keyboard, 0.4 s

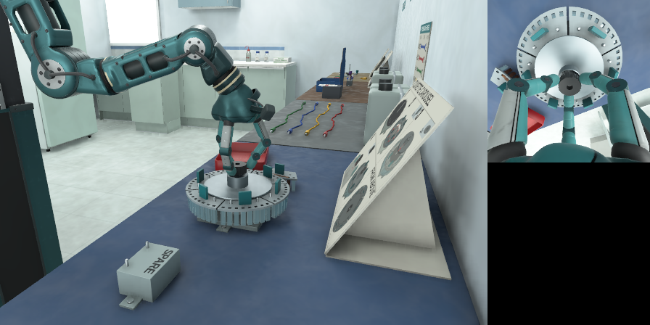R -13 240 689, 0 100 0, -99 0 -14, 35, tips 0 -26 150, 25 14 152, -20 12 152. Camera 350, 0 33 95, 100 0 0

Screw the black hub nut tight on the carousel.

> f1 q43 z4 thumb 0 -4 2 index -1 -1 0 middle 0 -1 1
